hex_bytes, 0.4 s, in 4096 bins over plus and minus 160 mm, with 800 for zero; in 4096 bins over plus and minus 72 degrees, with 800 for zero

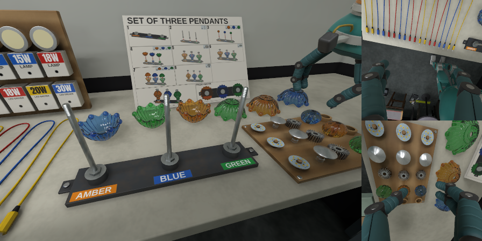R 307 127 323, 5 97 24, -40 -20 90, 56, tips 0 -37 146, 12 36 147, -12 36 147. L -424 -52 13, 0 100 0, 93 0 37, 126, tips 0 75 145, 12 -74 147, -12 -74 147. Base. Head -18 32. Camera 240, 0 53 85, 100 0 0

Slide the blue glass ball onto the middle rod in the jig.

5D480C9438196EE4D38E9800800800800800800800800800800800800800800800000800800800800800800800800800800800800800800
